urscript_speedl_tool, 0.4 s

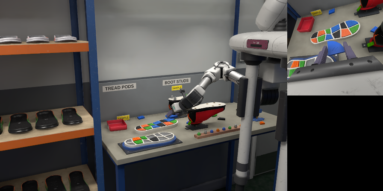R 161 467 1462, -41 62 67, 86 3 51, 51. Base. Camera 597, 0 23 97, 100 2 0

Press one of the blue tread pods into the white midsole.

speedl(in_tool([-0.124, -0.124, 0.034, -0.01, 0.06, -0.05]), a=5)
rq_move(161)
set_base([0.000, 0.000, 0.000])
